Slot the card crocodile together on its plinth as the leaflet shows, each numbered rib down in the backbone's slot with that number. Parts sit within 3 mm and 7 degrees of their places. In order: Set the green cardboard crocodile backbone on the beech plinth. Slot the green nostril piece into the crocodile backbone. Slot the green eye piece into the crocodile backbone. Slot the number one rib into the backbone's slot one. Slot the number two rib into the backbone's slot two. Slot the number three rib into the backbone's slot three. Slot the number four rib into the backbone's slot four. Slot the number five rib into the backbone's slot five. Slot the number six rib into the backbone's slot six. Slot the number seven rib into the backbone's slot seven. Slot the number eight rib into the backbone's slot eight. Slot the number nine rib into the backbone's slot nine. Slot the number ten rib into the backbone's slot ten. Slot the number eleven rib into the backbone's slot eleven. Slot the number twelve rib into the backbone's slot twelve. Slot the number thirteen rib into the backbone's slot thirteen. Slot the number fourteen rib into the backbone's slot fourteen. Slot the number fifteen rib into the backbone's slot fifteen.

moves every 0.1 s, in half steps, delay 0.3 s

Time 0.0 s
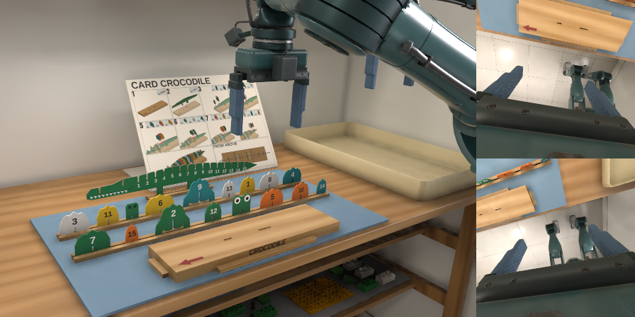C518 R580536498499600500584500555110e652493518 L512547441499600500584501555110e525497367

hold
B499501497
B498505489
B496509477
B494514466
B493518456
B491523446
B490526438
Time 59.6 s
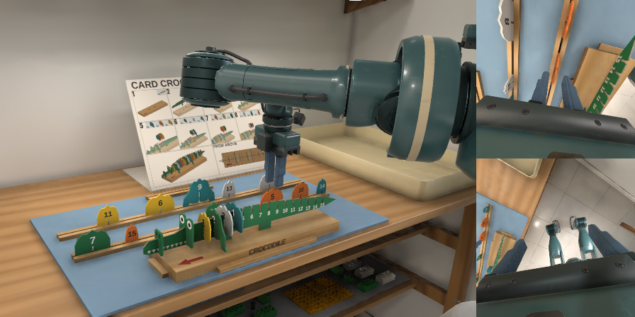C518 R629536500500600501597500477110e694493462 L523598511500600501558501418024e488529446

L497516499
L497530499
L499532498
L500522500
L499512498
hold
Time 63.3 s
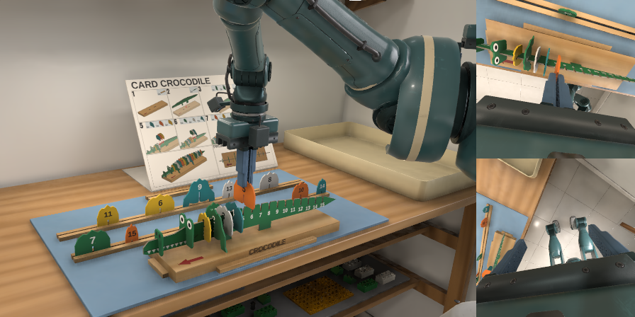C518 R629536500500600501597500477110e694493462 L505581465498600500581501558002e501487401

L499524503
L499532503
L500536500
L502536499502500499500
L500526500
L500516500
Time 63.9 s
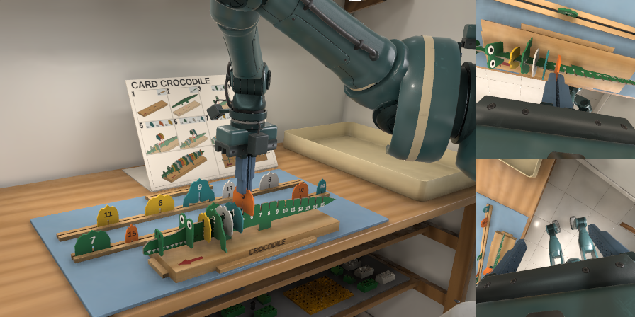C518 R629536500500600501597500477110e694493462 L504586465498600500581501558002e500488404

L500508500
hold
hold
L500500500500500500511
hold
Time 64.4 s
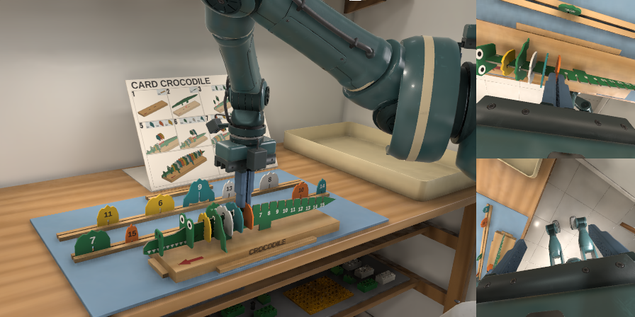C518 R629536500500600501597500477110e694493462 L504592465499600501582501558002e498490407

hold
hold
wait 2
L500482500
L500466500500502500500
L495464504500508500500
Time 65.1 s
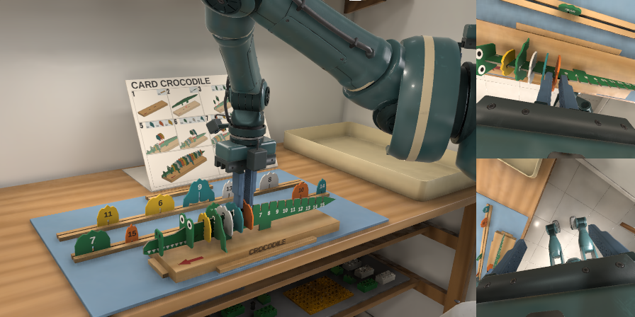C518 R629536500500600501597500477110e694493462 L504592465498600501582501558013e498490407

L488476509500518500511
L467488521500540500500
L449498535500562500500
L429500549498574501500
L415502558498578501500
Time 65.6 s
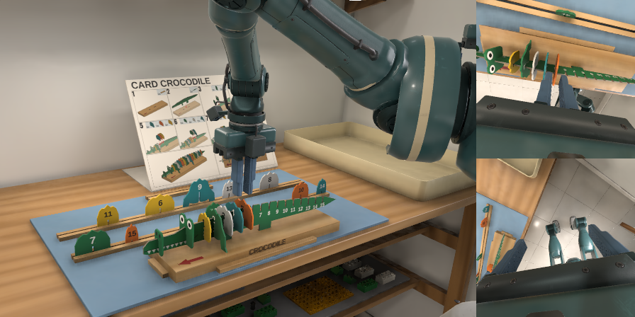C518 R629536500500600501597500477110e694493462 L503586466499600501585501553018e499488403

L410502562500580500500
L408502561500582500500
L406506562501580502500
L410516560501580502500
L422538553500578500500
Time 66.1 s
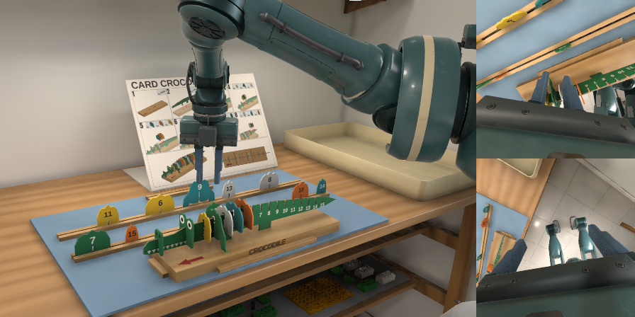C518 R629536500500600501597500477110e694493462 L484585479500600500599500490024e492499411

L439554543500570500500
L461552526503550501500
L477538513503530501500
L491520505
hold
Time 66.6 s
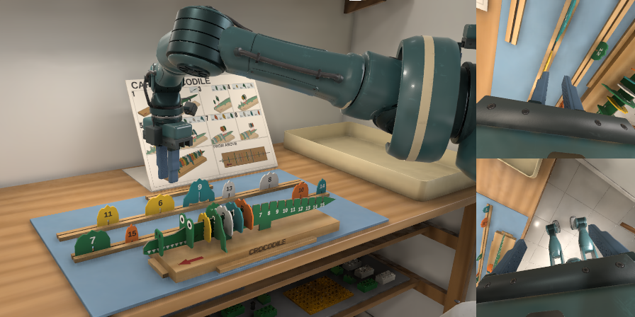C518 R629536500500600501597500477110e694493462 L463592493501600499568498427024e486514426

L499502498499500503500
hold
hold
L498516501500500500489
L496530500
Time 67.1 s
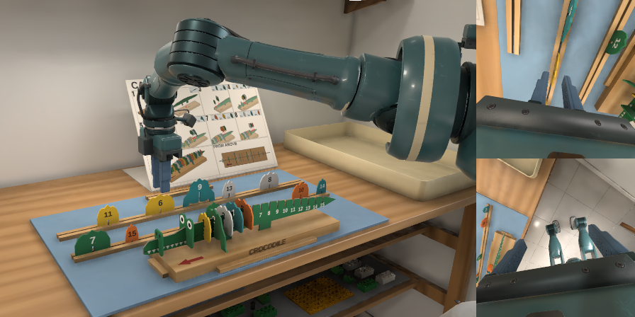C518 R629536500500600501597500477110e694493462 L460597494501600500558499419024e486517429

L497532499
L499522498503500501500
hold
L500502500
hold
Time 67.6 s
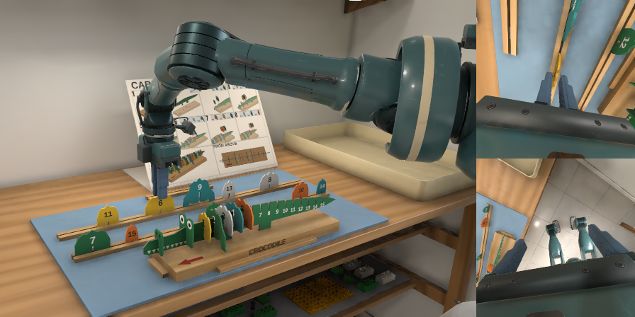C518 R629536500500600501597500477110e694493462 L459603494500600500558499418013e486518431

L500500500500500500487
L500500500
hold
hold
hold
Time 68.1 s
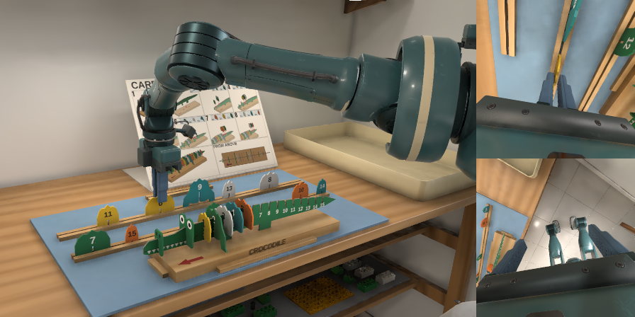C518 R629536500500600501597500477110e694493462 L459604494500600500558500418005e486518431

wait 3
L500480500
L504458499500496500500
L516428492500478500500
L534408483500460500500
L558402467498440501500e511452440
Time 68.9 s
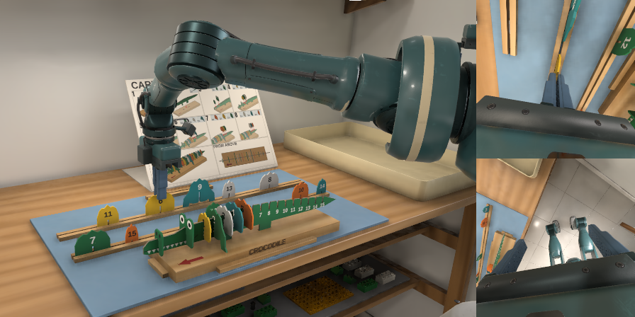C518 R629536500500600501597500477110e694493462 L459601494500600500558500419002e486518430

L580412457499426498500
L594442449499420498500
L601472444499420498500
L603492444499420498500
L603498444499418498500
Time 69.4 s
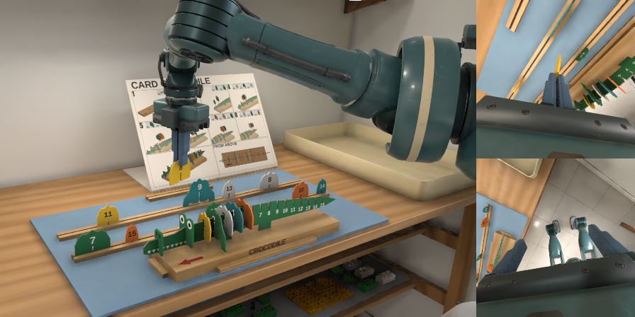C518 R629536500500600500597500477110e694493462 L474578487499600501590502456002e489506417

L600500447499418498500
L591502452501420497500
L571508462501432497500
L548514473501448497500
L525520486499468498500
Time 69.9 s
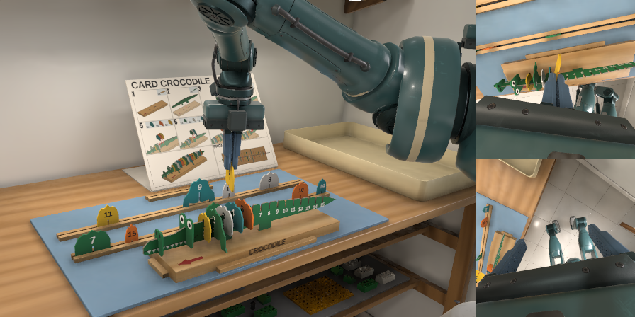C518 R629536500500600500597500477110e694493462 L500576473497600501596502528002e497493404

L511524496
L504518499499498498500
hold
hold
hold
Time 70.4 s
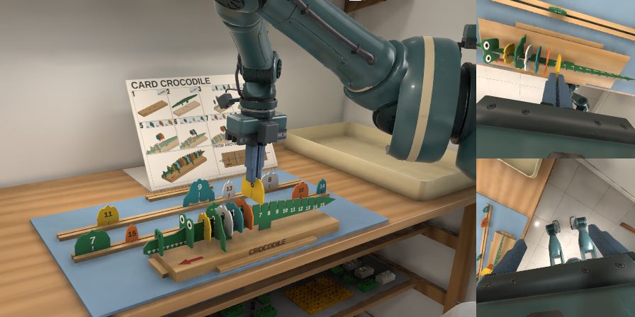C518 R629536500500600501597500477110e694493462 L509581468498600501582501558002e500488403

L501508502
L501516502
L501526502
L501530502
L500534500
